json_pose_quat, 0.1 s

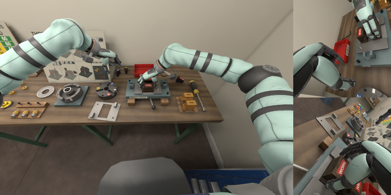R 518 -55 100, -1 0 -100, 7 100 0, 62, tips 13 2 104, 20 77 105, 5 77 105. L 569 111 183, 0 0 -100, -59 81 0, 29, tips 12 -10 104, 12 -68 106, 5 -36 62. Base. Camera 156 -8 491, 59 -7 -80, -9 -100 2
{"right": {"position": [0.518, -0.055, 0.100], "rotation": [0.004, -0.037, -0.999, 0.001], "gripper": 0.062, "thumb": [0.013, 0.002, 0.104], "index": [0.020, 0.077, 0.105], "middle": [0.005, 0.077, 0.105]}, "left": {"position": [0.569, 0.111, 0.183], "rotation": [0.001, 0.308, -0.951, 0.001], "gripper": 0.029, "thumb": [0.012, -0.010, 0.104], "index": [0.012, -0.068, 0.106], "middle": [0.005, -0.036, 0.062]}, "base": [0.000, 0.000, 0.000]}

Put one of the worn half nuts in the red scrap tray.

{"right": {"gripper": 0.055, "thumb": [0.013, 0.007, 0.104], "index": [0.020, 0.072, 0.105], "middle": [0.005, 0.073, 0.105]}, "left": {"index": [0.012, -0.069, 0.106], "middle": [0.005, -0.036, 0.061]}}
